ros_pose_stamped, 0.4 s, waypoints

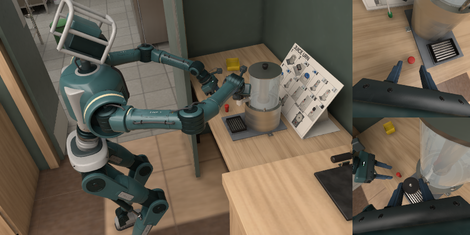R 644 -140 195, 40 52 -75, 79 -62 0, 39. L 625 16 81, 44 -35 -83, -63 -78 -1, 45. Base. Camera 23 -1208 1080, 21 75 -63, 93 -36 -12
right_pose: {position: {x: 0.6444, y: -0.1401, z: 0.1954}, orientation: {x: -0.842, y: -0.409, z: -0.315, w: 0.155}}
right_gripper: {position: 0.0388}
left_pose: {position: {x: 0.6255, y: 0.0158, z: 0.0811}, orientation: {x: 0.901, y: -0.321, z: 0.276, w: 0.095}}
left_gripper: {position: 0.0454}
base: {forward: 0.0000, left: 0.0000, turn_left: 0.000}

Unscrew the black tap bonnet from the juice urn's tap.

right_pose: {position: {x: 0.6443, y: -0.1381, z: 0.2013}, orientation: {x: -0.843, y: -0.409, z: -0.314, w: 0.156}}
right_gripper: {position: 0.0000}
base: {forward: 0.0002, left: -0.0001, turn_left: 0.000}
